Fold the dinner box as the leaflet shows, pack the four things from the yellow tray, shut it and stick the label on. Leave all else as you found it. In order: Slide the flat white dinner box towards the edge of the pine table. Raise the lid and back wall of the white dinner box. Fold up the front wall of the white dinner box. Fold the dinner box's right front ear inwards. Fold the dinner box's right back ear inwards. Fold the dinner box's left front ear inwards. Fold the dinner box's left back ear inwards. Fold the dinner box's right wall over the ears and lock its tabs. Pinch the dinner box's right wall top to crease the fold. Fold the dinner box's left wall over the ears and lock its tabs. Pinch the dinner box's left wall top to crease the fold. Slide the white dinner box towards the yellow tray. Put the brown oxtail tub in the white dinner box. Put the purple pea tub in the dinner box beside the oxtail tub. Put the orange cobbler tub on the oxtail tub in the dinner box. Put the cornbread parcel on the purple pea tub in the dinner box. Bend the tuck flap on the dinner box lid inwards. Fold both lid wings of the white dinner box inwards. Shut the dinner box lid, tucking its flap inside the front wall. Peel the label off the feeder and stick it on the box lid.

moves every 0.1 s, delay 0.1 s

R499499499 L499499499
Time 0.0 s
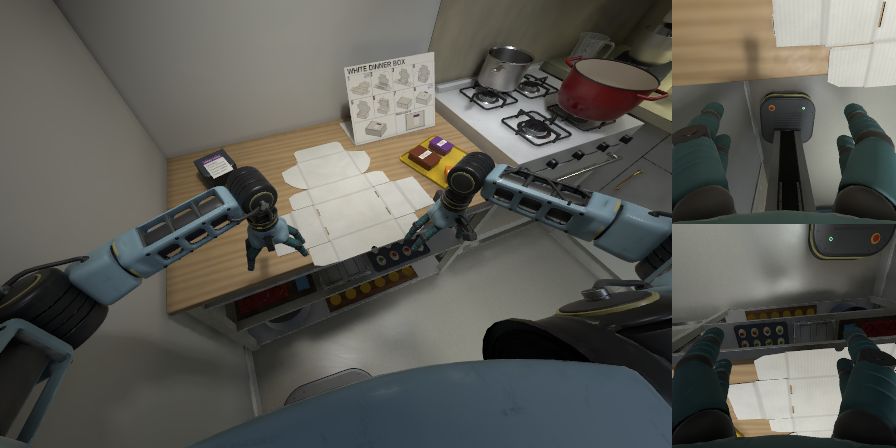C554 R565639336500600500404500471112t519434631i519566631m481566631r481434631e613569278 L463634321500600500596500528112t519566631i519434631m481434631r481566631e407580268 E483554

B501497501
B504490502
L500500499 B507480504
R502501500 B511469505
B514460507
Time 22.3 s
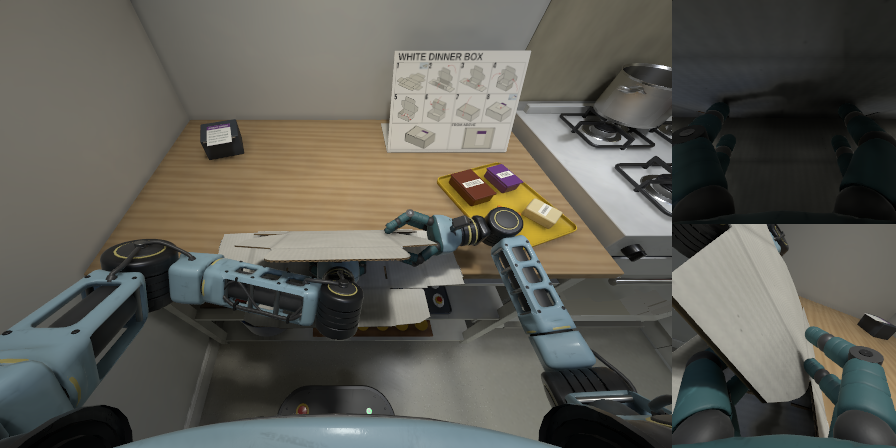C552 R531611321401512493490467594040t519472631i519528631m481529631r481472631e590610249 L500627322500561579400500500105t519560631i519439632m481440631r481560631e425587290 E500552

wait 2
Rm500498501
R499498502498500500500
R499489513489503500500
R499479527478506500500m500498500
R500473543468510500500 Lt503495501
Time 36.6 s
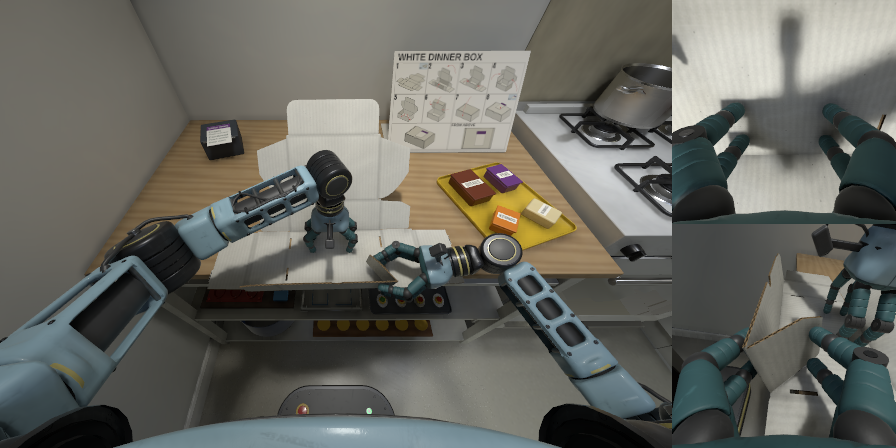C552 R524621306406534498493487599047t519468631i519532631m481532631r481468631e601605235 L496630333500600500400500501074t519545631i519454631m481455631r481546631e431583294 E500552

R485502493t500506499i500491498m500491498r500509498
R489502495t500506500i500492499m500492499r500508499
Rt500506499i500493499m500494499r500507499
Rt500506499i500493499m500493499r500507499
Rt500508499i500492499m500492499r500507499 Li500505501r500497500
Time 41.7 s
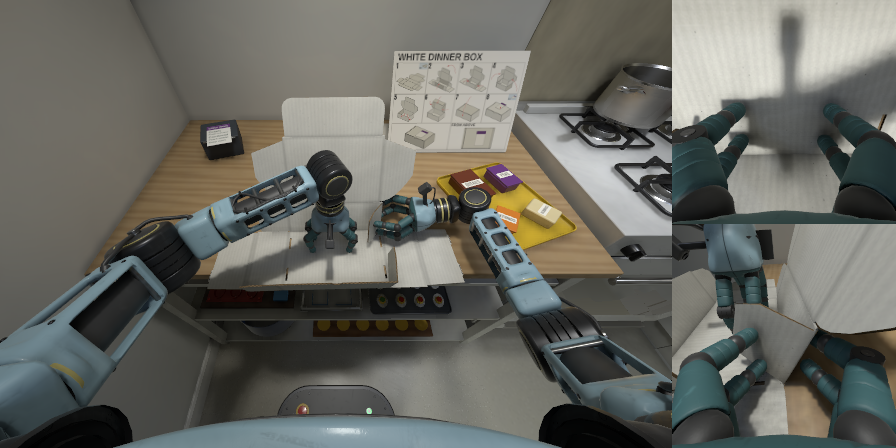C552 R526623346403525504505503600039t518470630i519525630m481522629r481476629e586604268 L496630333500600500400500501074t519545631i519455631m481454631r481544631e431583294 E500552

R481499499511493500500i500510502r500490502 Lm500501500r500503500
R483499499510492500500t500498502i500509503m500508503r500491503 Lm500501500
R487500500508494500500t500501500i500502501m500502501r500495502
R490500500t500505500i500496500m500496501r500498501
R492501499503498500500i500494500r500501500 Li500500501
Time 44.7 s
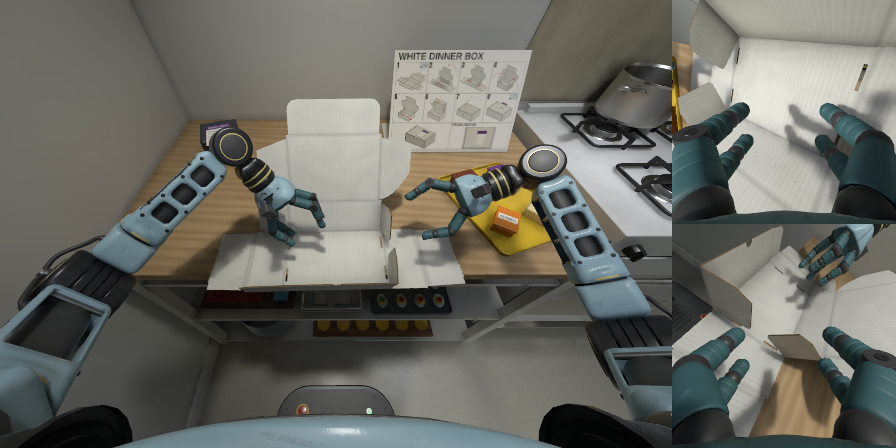C552 R544602331417556495459447574074t518455631i519545631m481544631r481454631e603594262 L480611330558578477419551472067t519542631i519459631m481459631r481542631e407586282 E500552

R455486483529470475500 L439493501467485465500t500498500i500501500m500501500r500498500
R448492486527470474500 L440494500467485465500t500497500i500506500m500506500r500494500
R444497487526469473500 L441495497468484465500t500498500i500502500m500502500r500498500
R442504489524470471500e466481545 L445496488468482466500t500497500i500505500m500505500r500494500
R443513491522471469500e462476546 L451498477467480468500t500501500i500499500m500499500r500501500
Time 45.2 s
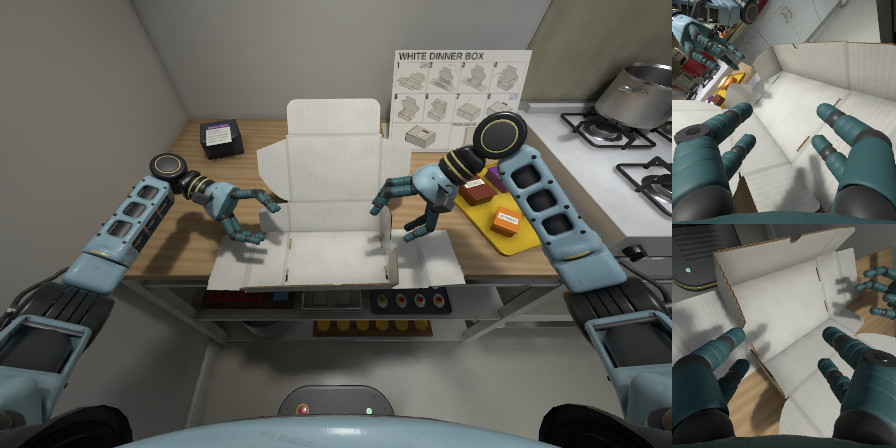C552 R527599325445583493419449529074t518455631i519545631m481544631r481454631e598589273 L458608331590530468456560433061t519539631i519462631m481462631r481538631e401591273 E500552

R449532496516477466500e459472544 L458501461467478471500t500501500
R459551502511484464500e454477538 L465503446466476474500t500501500
R471559505507492468500e456487528 L473505433466474478500
R482559506504496474500 L481505425467475481500e478497384
R491556504502499483500 L490510419473479488500e499498387
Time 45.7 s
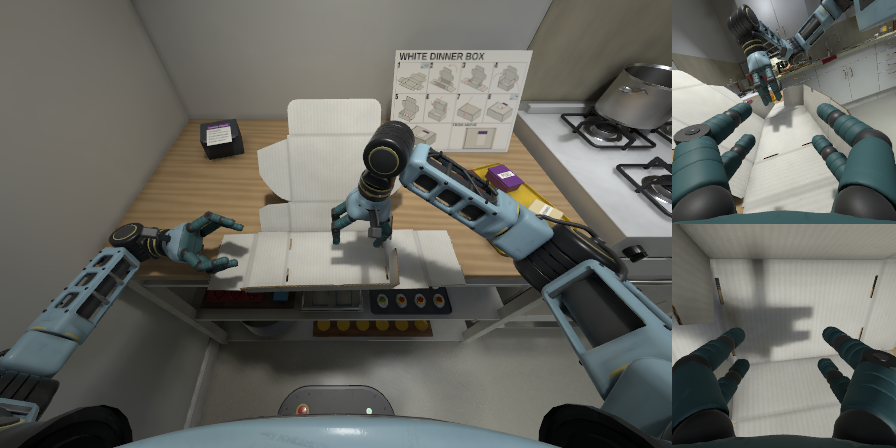C552 R510614326488599499401488498074t518455631i519545631m481544631r481454631e583580289 L443608315599487497501531405062t519539631i519461631m481461631r481539631e391598246 E500552

R496555502501500490500 L497518417481486495500e518501397
R500545501 L505529420493496507500e519496421
R501529500 L512538427504506519500
R501514500 L520537445508512527500
L525531467507513531500
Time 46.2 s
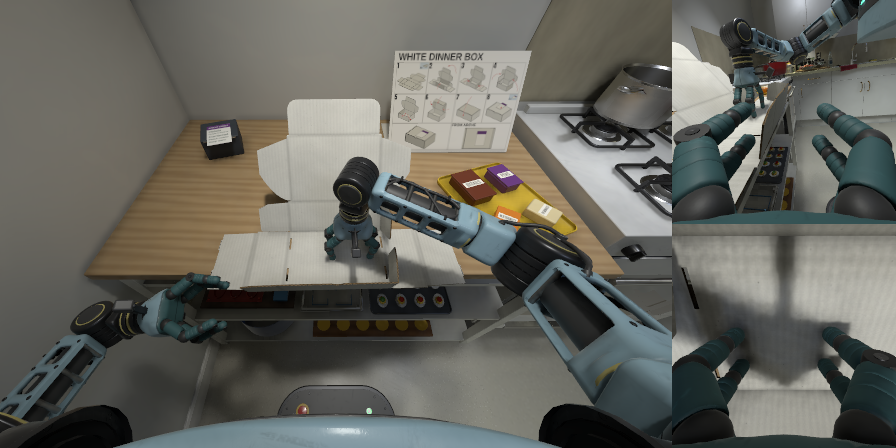C552 R509630328500600500400500497074t518455631i519545631m481544631r481454631e575583291 L443618287599491512513516402062t519539631i519461631m481461631r481539631e392596210 E500552

Rm500501500 L529522488502510532500
Rt500501500i500501500 L532514503499506533500
Ri500501501m500502501 L526508508498502526500
L517503507
Rt500502501 L508500504500500508500
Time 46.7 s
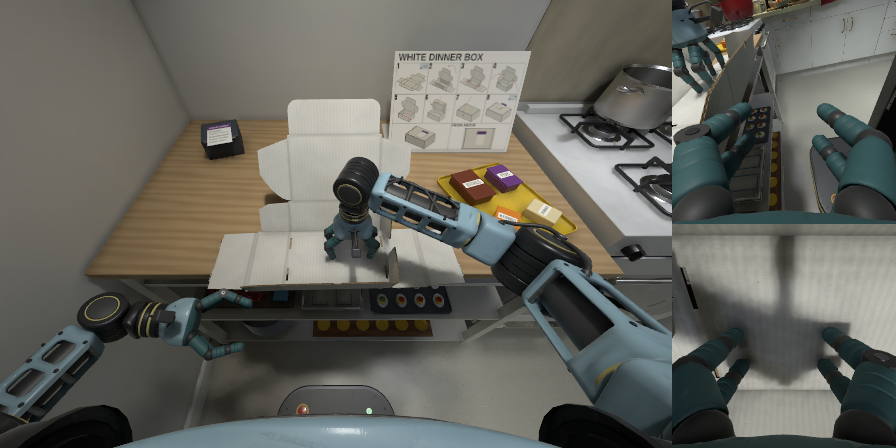C552 R508630328500600501400500497074t518454631i519544631m481544631r481454631e575583291 L453626283595530502495520402062t519539631i519461631m481461631r481539631e387589210 E500552

Ri500502501m500503501r500501501
hold
Rm500503500
hold
Rm500503500
L501500501
Rt501502500m500503500 L502500502
Rr500500499
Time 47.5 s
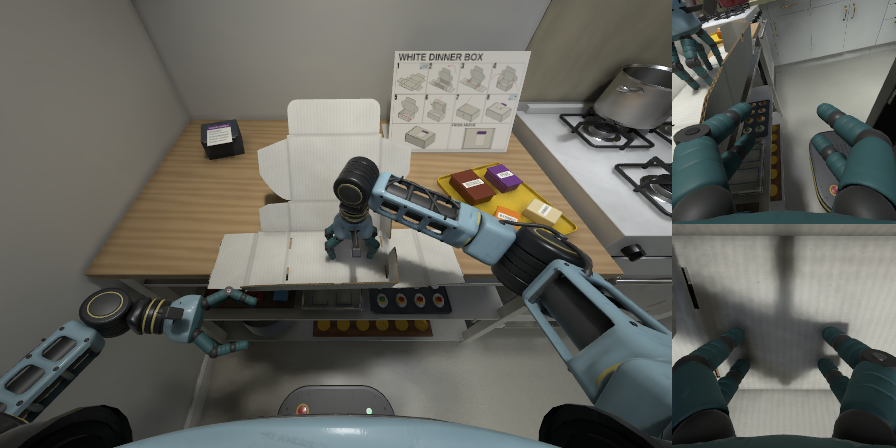C552 R509630328500600500400500497074t518455631i519545631m481544631r481455631e575583291 L454626283594534502494520402062t519539631i519461631m481461631r481539631e386588211 E500552

Ri500502500
Rt500502500
Rm500504499
hold
Rr500500501
Rt500502501m500500501 L500499505
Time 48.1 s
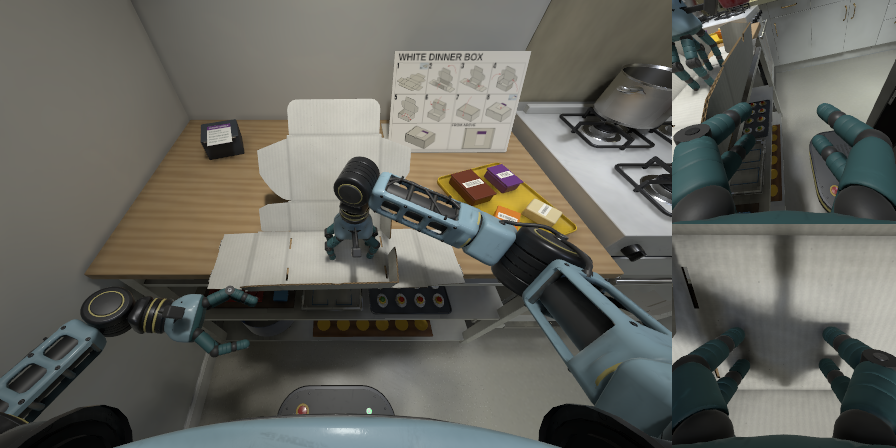C552 R509630328500600500400500497074t519455631i519545631m481547631r481455630e575583291 L455626283594534502495520402062t519539631i519461631m481461631r481539631e386588211 E500552

Rm500498501 L499496519499499500500
L500492532498499500500
Rm500497500 L502490539497499500500
Ri500503501 L507489539497499500500
Rt500503501m500496500 L512490535496498500500
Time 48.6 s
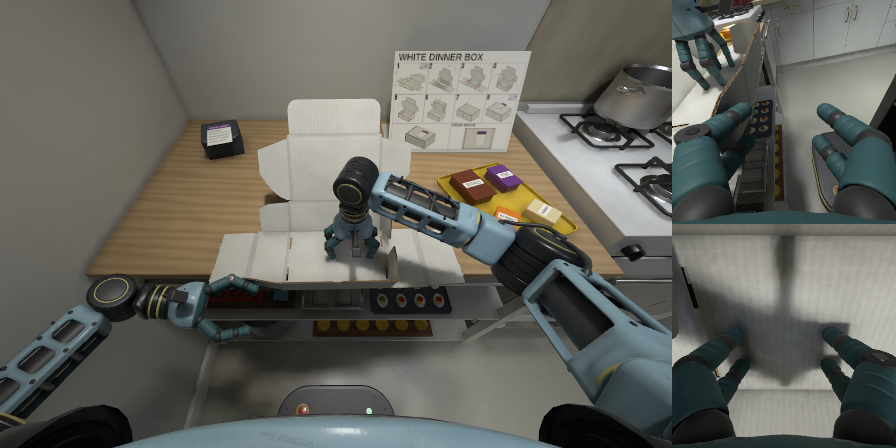C552 R509630328500600500400500497074t519454631i519544631m481547631r481455631e575583291 L455624291594534501495518402062t519539631i519461631m481461631r481539631e385590218 E500552

L518491531496498500500
L523493527e503508529
L527495523i500497500
Rt499503500 L531497517499499500500i500495500
R501509499t499504500 L532498512t500495500i500502500m500505500r500495500
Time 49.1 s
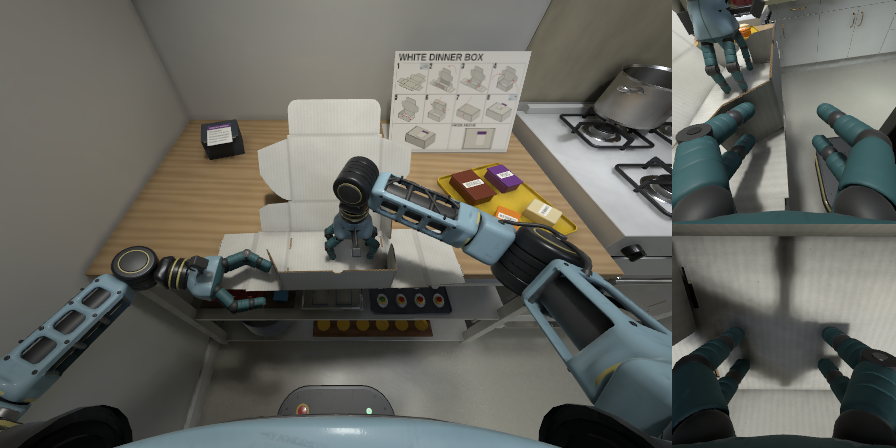C552 R509630328500600500400500497074t519454632i519544631m481545631r481455631e575583291 L461622302594534501496514401059t519539631i519464631m481461631r481539631e386594230 E500552

Ri500504500 L533499508i500503500
L532499505t500494500i500505500m500505500r500495500
L529500501t500495500i500505500m500505500r500495500
Rt500503500m500499500 L526501498t500490500i500510500m500511500r500489500
L522502495t500496499i500506499m500506499r500494499
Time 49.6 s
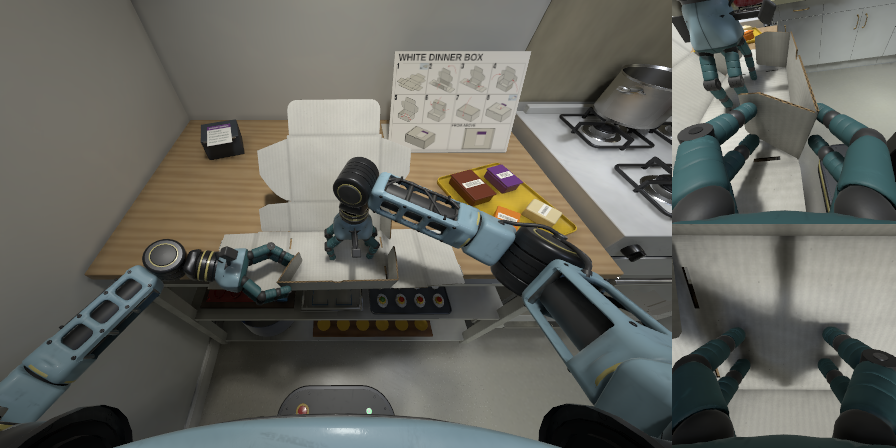C552 R509630328500600500400500497074t518455631i519545631m481545631r481455631e575583291 L473621306594533502497513401050t519533631i519467631m481466631r481534631e389598236 E500552

Rr500500499 L519502494t500496499i500508499m500508499r500492499
L516502494t500492498i500511498m500511498r500489498
L512502494
Lm500506499r500494499
Rm500499500r500500501 Lt500494500i500507499m500506499r500494499
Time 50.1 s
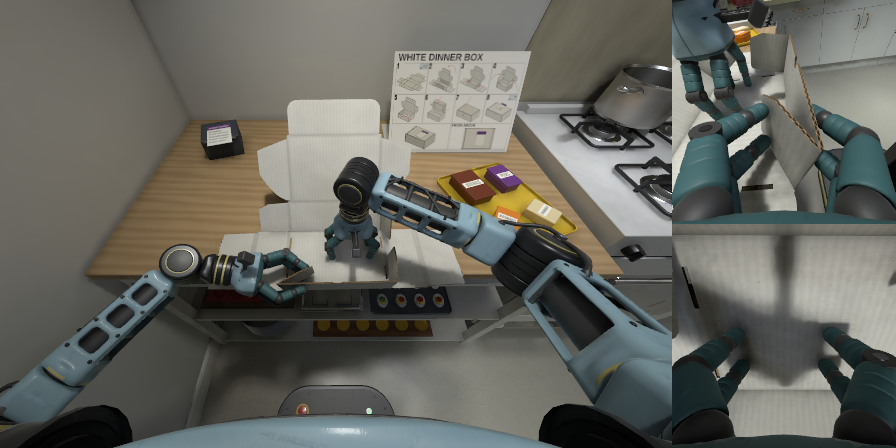C552 R509630328500600500400500497074t519455631i519545631m481545631r481455630e575583291 L480622303594533502497513401028t519524630i519479630m481480630r481520630e391600236 E500552

Lt500494499i500507498m500506498r500493498
Lt500493499i500508498m500508498r500492498
Rm500500501 L501500500t500492499i500509498m500508498r500491498
Lt500493499i500509498m500508498r500490497
Lt500494499i500508498m500508498r500490497
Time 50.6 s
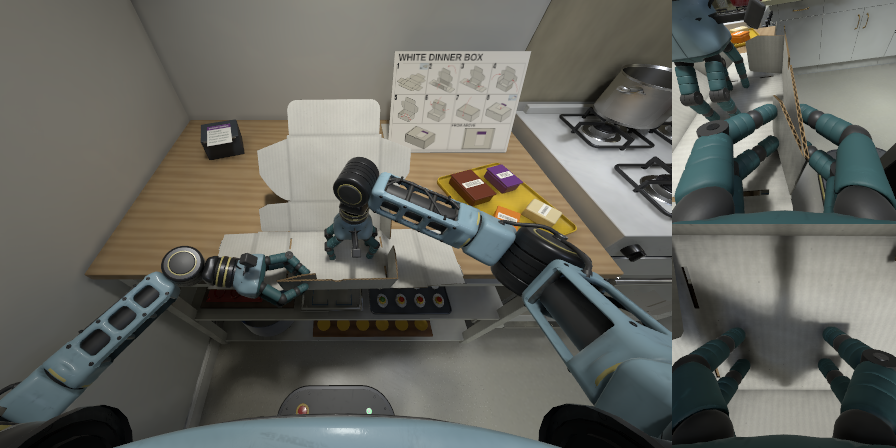C552 R509630328500600500400500497074t519455631i519545631m481545631r481455631e575583291 L481622303594533502497513401012t519516629i519487628m481488628r481514629e391601236 E500552

L500500501t500497499i500504499m500504499r500493498
Rt500502501 L494500502t500499500i500501500m500501500r500498500
Rr500499500 L486500504t500501500i500499500m500498500r500501500
Ri500503501 L466499503t500504500i500497500m500496500r500503500
L444496501t500500499i500500499m500499500r500499499
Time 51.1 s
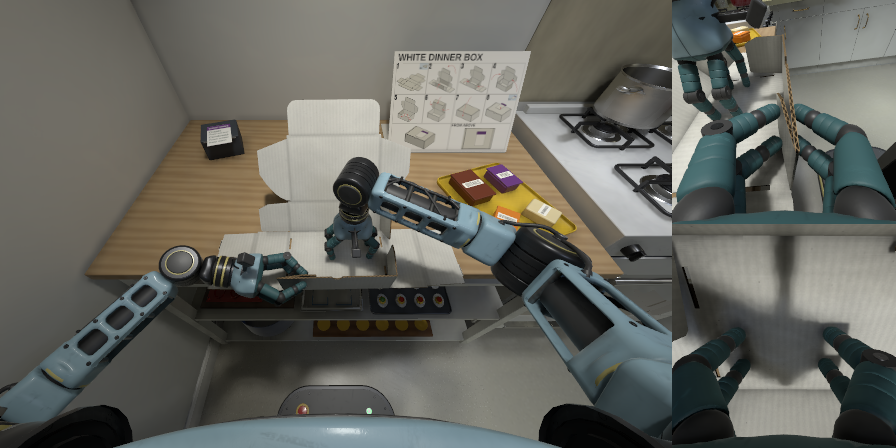C552 R508630328500600501400500497074t519456631i519545631m481545631r481455631e575583291 L479622303594533502497513401010t519514629i519489629m481491628r481515629e391600236 E500552

L428494502499497501500t500501500i500499500m500498500r500499499
L421491507496493502500t500503500i500497500m500497500r500501499
L429490522491484505500t500518501i500482502m500481502r500517501
Rt500502500 L443488539486475508500t500512502i500488502m500487503r500510502
Ri500504500m500501500 L461488557483469509500t500513502i500483502m500482503r500515502e483473516
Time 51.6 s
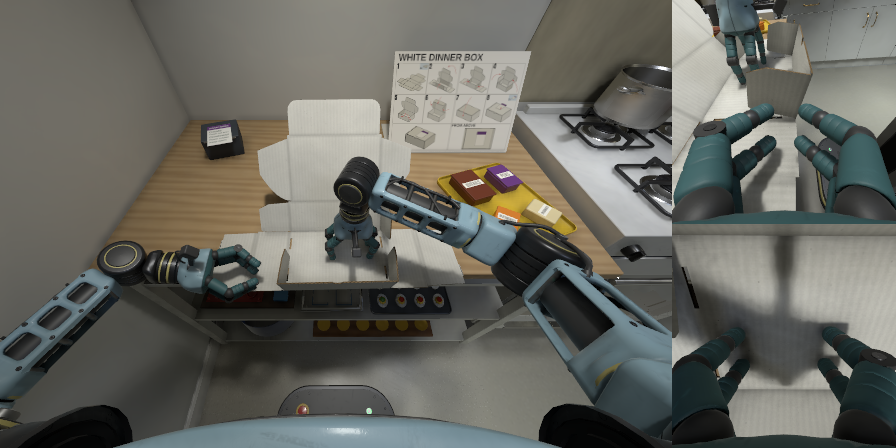C552 R509630328500600500400500497073t519455631i519545632m481544632r481455631e575583291 L453619307593537509507508401030t519526630i519479630m481480629r481523630e383591229 E500552

L473489570483468510500t500502500i500493501m500492501r500505501e487479531
Rm500501499r500501500 L482492578486473508500t500505500i500491501m500491501r500508501
L486495583490480506500i500495500r500505500
L489498586495487503500m500496500
L493500586
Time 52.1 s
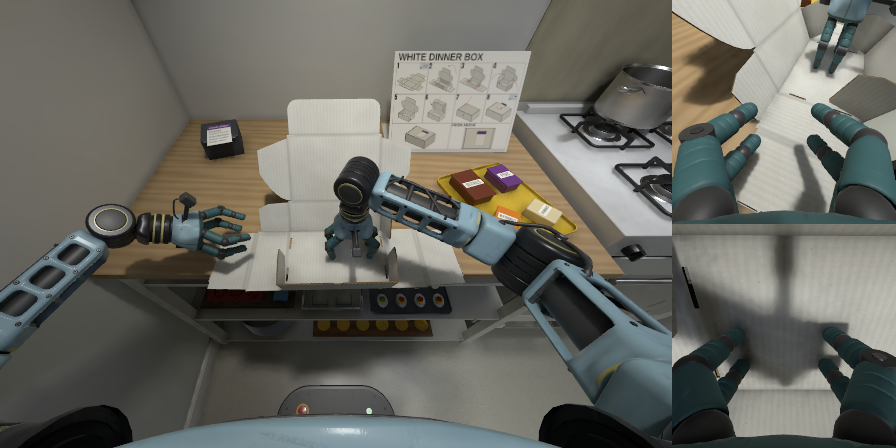C552 R509630328500600500400500497074t519455631i519545631m481545631r481455631e575583291 L443617335581550531540491409052t519534631i519466631m481467631r481534631e380585241 E500552

L497501580
Ri500504500 L501502569
L512506554
L523512539
L525512524
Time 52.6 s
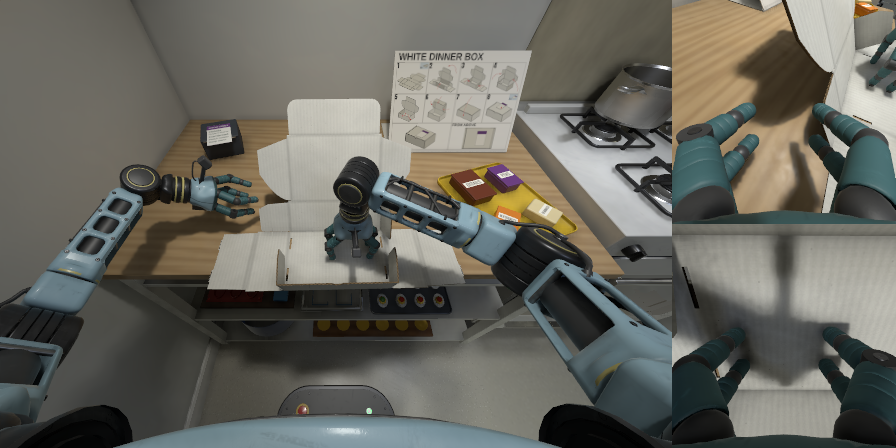C552 R509630328500600500400500497074t519455631i519545631m481545631r481455631e575583291 L443618362580550533543491410053t519535631i519465631m481465631r481535631e394591266 E500552

L518509513
Rt500501500
Ri500503500
hold
Rt500501501
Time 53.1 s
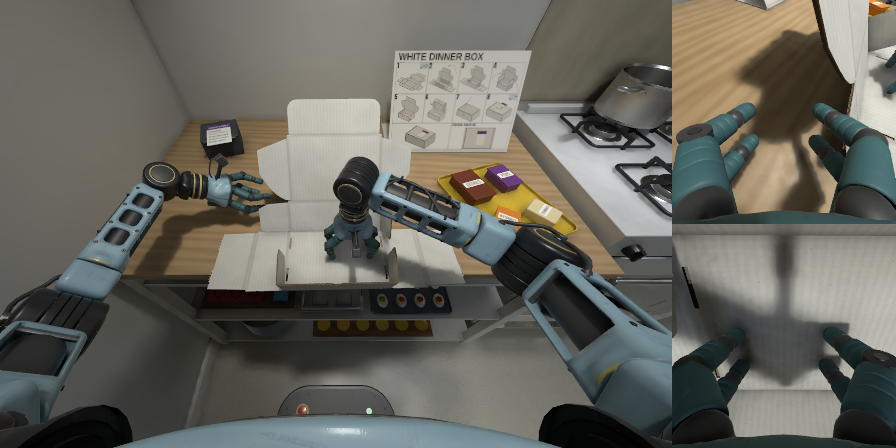C552 R509630328500600500400500497074t519455631i519545631m481545631r481455631e575583291 L448621366579551534544491411053t519535631i519465631m481465631r481535631e400592272 E500552

Rm500500501 L501500499t500503500i500497500m500497500r500503500
L500506488500504500500
L500514474500509498500t500503500i500497500m500497500r500503500
Ri500503501 L506514461500513495500t500503500i500496500m500496500r500504500
L515508454501516492500t500503500
L523504455501517489500t500508500i500495500m500495500r500505500
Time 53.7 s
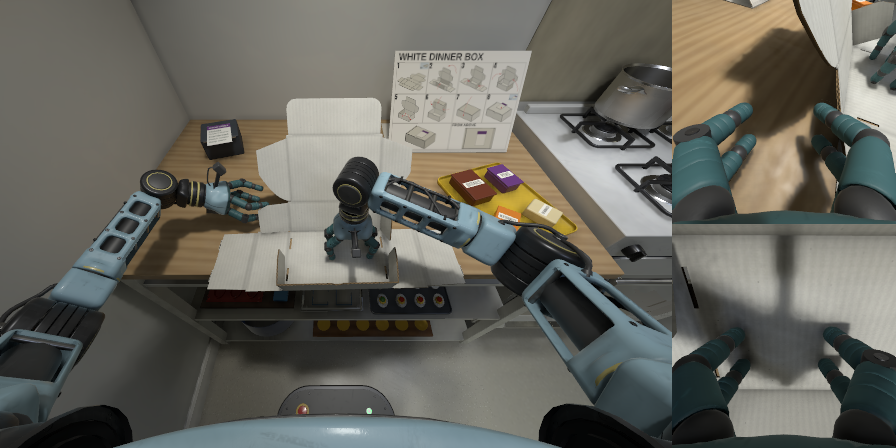C552 R509630328500600500400500497074t519455631i519545631m481545631r481455631e575583291 L448622359583548527536490407057t519535631i519461631m481461631r481539631e398593269 E500552

L530504463503516487500t499508500i500499500m500499500r500501500
Rr500499500 L532498475503513486500t499510500i500495500m500495500r500505500
L533498484503510486500t499508500
L534500489502507488500t500508500
Rm500501500 L534500493502505490500t500501500i500501500m500501500r500499500e515509504
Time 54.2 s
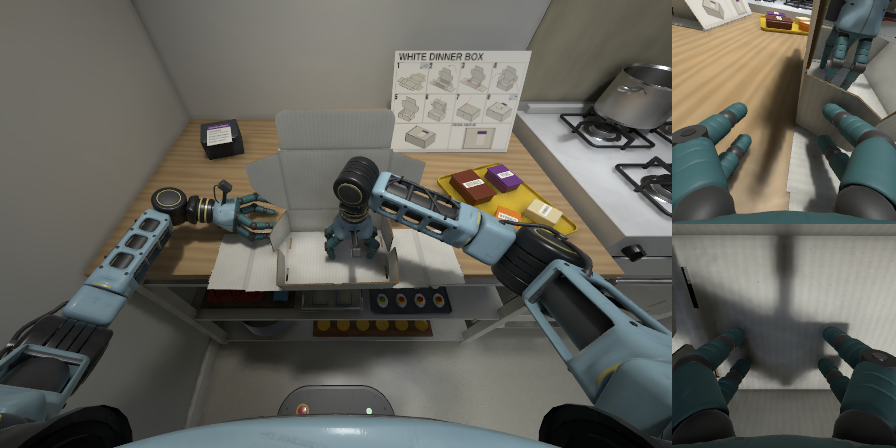C552 R509630328500600500400500497074t519455631i519545631m481545631r481455631e575583291 L459623347594533512517488402074t518546631i519456631m481456631r481544631e400599264 E500552

L531500495503504494500t500496500i500506500m500506500r500494500
L529499496505504497500t500489500i500514500m500514500r500486500
L526499498507504499500t500486499i500520498m500520498r500480498
Rt500502500i500502500 L526499499509504500500t500484498i500522496m500522496r500478496
Rm500501500 L524499499510505501500t500497500i500498500m500498500r500502500
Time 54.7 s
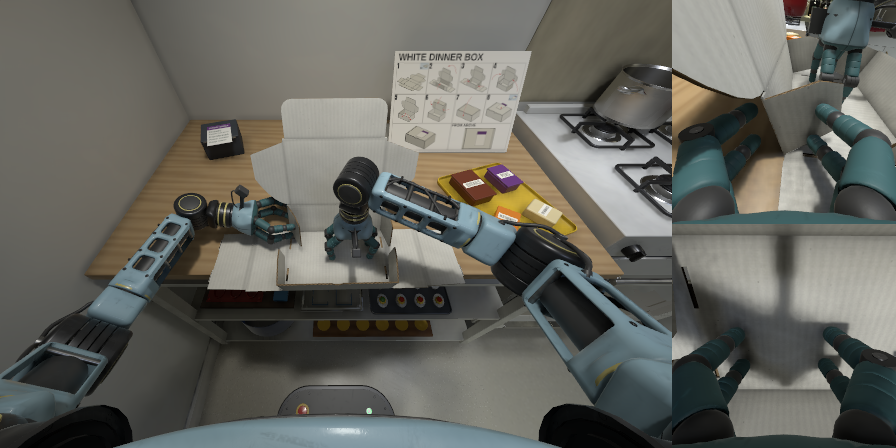C552 R509630328500600500400500497074t519455631i519545631m481545631r481455631e575583291 L471623345596525508510493401048t518535631i519471630m481471630r481529630e405602265 E500552

L522499499511506501500t500499501i500495501m500494501r500505501
L519499499511507501500i500492502r500509502
L516500500510507501500t500497500i500501501m500501501r500503501
Rm500501500 L513500500508506501500i500505500m500505500r500495500
L510500500506504500500t500495499i500511498m500510498r500489498
